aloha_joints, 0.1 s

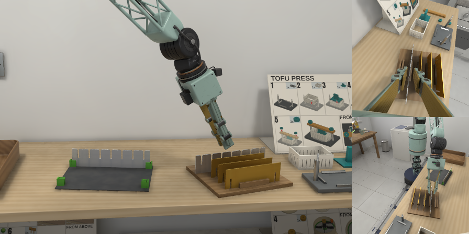R joints 95 61 69 -16 23 26, -112 -1125 115, -15 -45 -88, -95 32 0, 23. Torso joints 227. Base. Camera -1032 -111 553, 72 -64 -26, -66 -75 2
[1.665, 1.063, 1.207, -0.272, 0.407, 0.460, 0.13, 0.227, 0.000, 0.000, 0.000]

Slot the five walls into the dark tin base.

[1.664, 1.064, 1.210, -0.284, 0.398, 0.473, 0.13, 0.227, 0.000, 0.000, 0.000]
